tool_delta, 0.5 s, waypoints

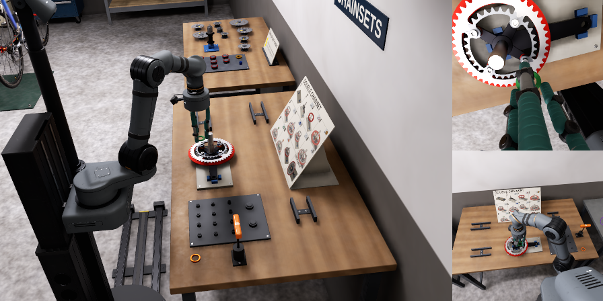R -153 935 1469, -1 100 0, 56 0 -83, 37. Base. Camera 1070, -3 57 82, 100 5 0

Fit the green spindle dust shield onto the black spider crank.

R552488489500501500496 B500499500
